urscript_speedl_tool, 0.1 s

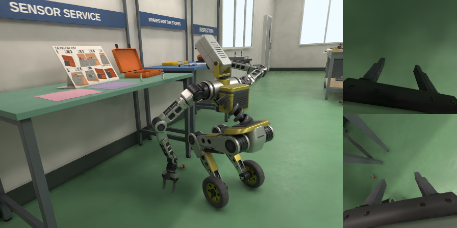R 424 307 1893, -10 95 28, 93 0 36, 70. L -65 906 1276, -17 96 -24, 81 0 -59, 71. Base. Camera 1011, -1 28 96, 100 5 0

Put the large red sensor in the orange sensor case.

speedl(in_tool([0.000, 0.000, 0.000, 0.00, 0.00, 0.00]), a=5) # right
rq_move(93) # right
speedl(in_tool([0.000, 0.000, 0.000, 0.00, 0.00, 0.00]), a=5) # left
rq_move(90) # left
set_base([-0.003, 0.000, -0.45])
